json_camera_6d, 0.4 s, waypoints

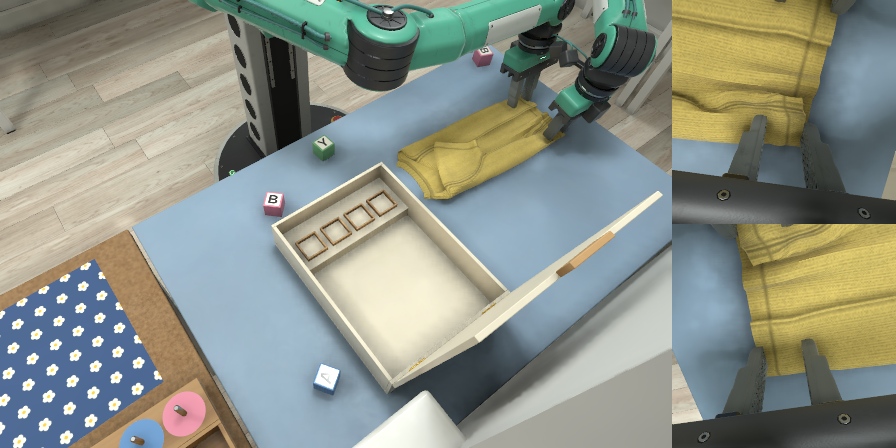R 393 -270 992, 7 62 78, -85 44 -27, 30. L 449 -193 946, -9 43 90, 85 -44 29, 30. Camera 1474, 1 -53 -85
{"right": {"position": [0.393, -0.270, 0.992], "rotation": [0.517, 0.644, -0.564, -0.853, 0.445, -0.274], "gripper": 0.030}, "left": {"position": [0.449, -0.193, 0.946], "rotation": [-0.522, -0.789, 0.324, 0.848, -0.441, 0.294], "gripper": 0.030}}

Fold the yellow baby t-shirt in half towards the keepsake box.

{"right": {"position": [0.393, -0.267, 0.996], "rotation": [0.517, 0.644, -0.564, -0.853, 0.445, -0.275], "gripper": 0.030}, "left": {"position": [0.449, -0.191, 0.949], "rotation": [-0.522, -0.788, 0.326, 0.848, -0.442, 0.292], "gripper": 0.030}}
